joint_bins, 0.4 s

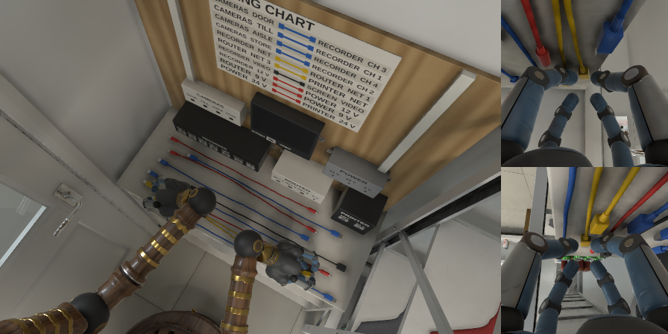R joints -18 7 -1 92 -45 -101 44, 608 -270 37, 15 -68 -72, 80 -35 49, 33, tips 0 -26 178, 27 0 179, 0 26 179, -26 0 179. L joints -18 12 4 86 -44 -110 56, 588 292 38, -8 69 -72, -64 -59 -49, 33, tips 0 27 179, 28 0 179, 0 -26 179, -26 0 179. Torso joints 530. Base. Camera 409 -166 1264, 33 17 -93, 48 -88 0

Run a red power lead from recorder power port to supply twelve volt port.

128 130 127 137 126 118 119 44 128 128 128 128 128 128 128 129 128 128 128 128 129 129 128 139 126 119 118 44 128 128 128 128 128 128 128 128 128 128 128 128 128 128 128 128
